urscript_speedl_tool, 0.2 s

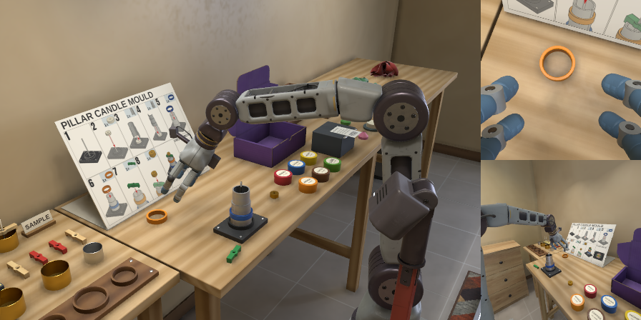R -156 585 1066, -49 86 13, 28 1 96, 69, tips 19 -43 147, 18 42 147, -18 42 147, -18 -42 146. Base. Camera 695, 0 43 90, 100 0 0

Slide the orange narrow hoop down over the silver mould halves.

speedl(in_tool([0.138, -0.022, 0.171, 0.03, 0.42, -0.07]), a=5)
rq_move(116)
set_thumb([0.000, 0.000, 0.000])
set_index([0.000, 0.000, 0.000])
set_middle([0.000, 0.000, 0.000])
set_ring([0.000, 0.000, 0.000])
set_base([0.000, 0.000, 0.00])
